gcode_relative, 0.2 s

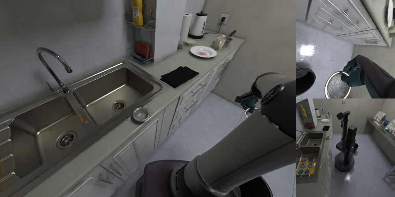R 390 -383 848, -34 -53 -78, 91 4 -42, 0, tips 15 39 125, 21 50 121, 5 50 122, -10 40 66, -22 39 60. Base. Head 2 48. Camera 20 155 1335, 67 2 -74, 4 -100 0

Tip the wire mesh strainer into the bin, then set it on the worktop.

G91 G1 X33.4 Y31.3 Z18.7 A3.2 B0.5 C0.3 S0.5
